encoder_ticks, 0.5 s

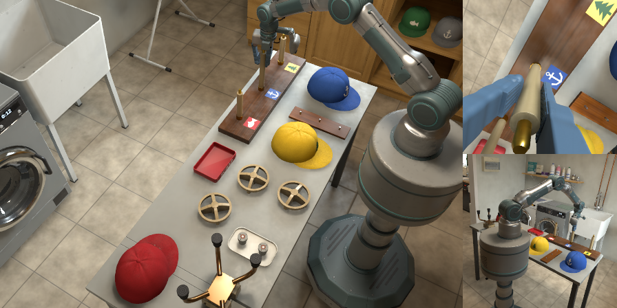R joints 3 58 68 1 54 -122, 722 -37 191, -1 1 -100, -88 -47 0, 24. Torso joints 323. Base. Camera -143 1102 1422, 41 -44 -80, -73 -68 0
2085,2707,2827,2055,2660,665,24,323,0,0,2048

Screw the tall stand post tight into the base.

2071,2711,2816,2054,2668,1467,0,323,0,0,2048
